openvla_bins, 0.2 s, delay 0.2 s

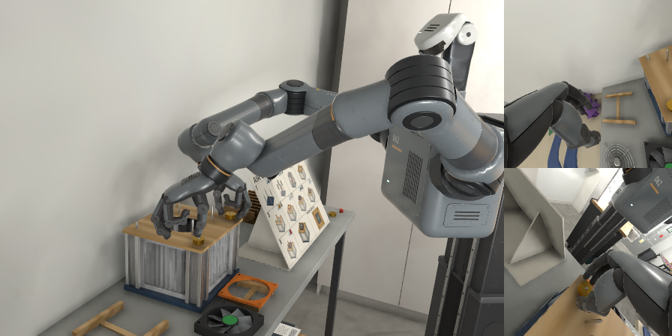R -60 119 1314, -6 96 28, 99 11 -14, 35, tips 17 21 123, 26 73 125, 6 72 125, -13 40 65. L -143 127 976, -6 95 29, 99 3 10, 44, tips 17 -16 124, 26 -77 125, 6 -77 124, -13 -40 67. Base. Camera 697, 6 -95 -29

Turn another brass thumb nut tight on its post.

128 130 128 133 51 105 92 128 128 128 128 128 128 128 128 128 128 128 128 128 128 128 128 128 128 118 128 128 128 128 128 128 128 128 128 128 128 128 128 128 128
